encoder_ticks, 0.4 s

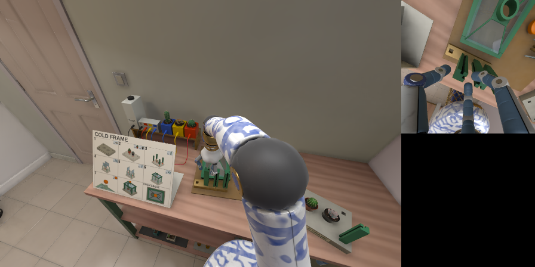R joints -53 22 -27 102 11 59 111, 436 232 159, 0 -1 -100, 3 -100 1, 35, tips 0 -45 147, 13 8 147, -13 8 147. Torso joints 508. Base. Camera 22 173 722, 74 19 -64, 25 -97 0
1443,2297,1746,3208,2170,2719,3309,35,0,-45,147,13,8,147,-13,8,147,508,0,0,2048

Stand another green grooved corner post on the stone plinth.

1464,2366,1773,3264,2212,2598,3277,35,0,-45,147,14,8,147,-13,8,147,508,0,0,2048
